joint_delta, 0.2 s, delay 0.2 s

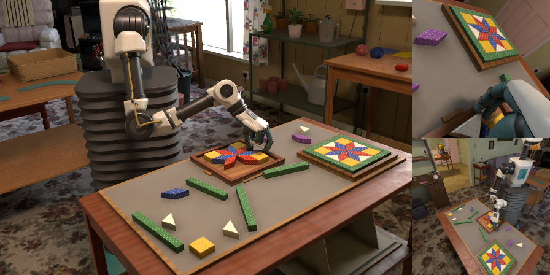R joints -2 21 118 0 -81 36, 418 -356 48, 0 0 -100, 88 -47 0, 38, tips 15 20 124, 24 74 126, 6 73 125, -10 41 60, -22 40 54. Torso joints 321. Base. Camera 158 -1607 656, 6 91 -41, 99 -9 -5

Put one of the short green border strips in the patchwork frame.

R554479468493482474499t500500500i499500500m500500500r500500503l501498504 B500500500
